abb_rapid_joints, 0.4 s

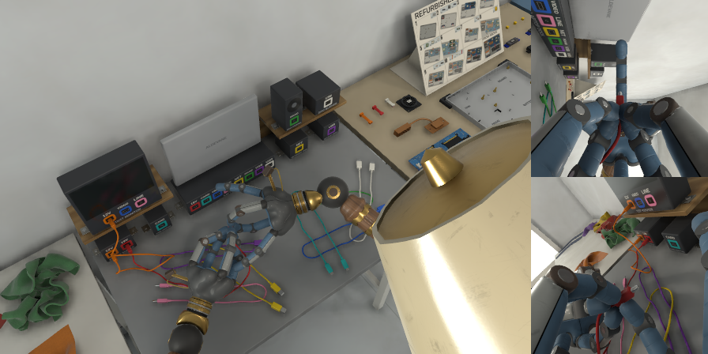R joints 64 22 -77 105 83 -56 114, 686 -2 157, 37 91 -21, 6 -25 -97, 5, tips 0 -11 163, 116 0 177, 1 14 163, -116 0 176. L joints 71 44 -117 101 21 23 -112, 670 12 151, 58 -79 21, 54 56 63, 1, tips 0 9 176, 10 0 177, 2 -12 178, -12 1 178. Torso joints 352. Base. Camera 86 223 1184, 52 -30 -80, -55 -83 -5
T_ROB_R: MoveAbsJ [63.5,22.2,-76.9,105.4,83.1,-56.1,114.4], vmax, fine, tool0;
T_ROB_R: g_MoveTo 5.4;
T_ROB_R: Set_thumb [0.0,-11.3,162.7];
T_ROB_R: Set_index [116.4,-0.4,177.2];
T_ROB_R: Set_middle [0.6,13.6,163.2];
T_ROB_R: Set_ring [-115.6,-0.2,176.5];
T_ROB_L: MoveAbsJ [71.0,43.9,-117.2,101.4,20.8,23.3,-111.9], vmax, fine, tool0;
T_ROB_L: g_MoveTo 1.4;
T_ROB_L: Set_thumb [0.0,9.4,176.2];
T_ROB_L: Set_index [9.9,-0.3,176.7];
T_ROB_L: Set_middle [1.7,-11.5,177.6];
T_ROB_L: Set_ring [-12.4,1.3,177.7];
Set_torso [351.6];
Set_base [0.0,0.0,0.0];

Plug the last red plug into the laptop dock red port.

T_ROB_R: g_MoveTo 11.5;
T_ROB_R: Set_thumb [0.0,-15.0,162.8];
T_ROB_R: Set_index [117.3,-0.4,176.8];
T_ROB_R: Set_middle [0.7,17.0,162.9];
T_ROB_R: Set_ring [-115.7,-0.2,176.3];
T_ROB_L: MoveAbsJ [71.0,43.9,-117.2,101.5,20.8,23.2,-111.9], vmax, fine, tool0;
T_ROB_L: g_MoveTo 0.0;
T_ROB_L: Set_thumb [0.0,-4.0,167.5];
T_ROB_L: Set_index [-12.6,-0.2,161.4];
T_ROB_L: Set_middle [0.0,12.6,160.9];
T_ROB_L: Set_ring [12.7,0.1,161.0];
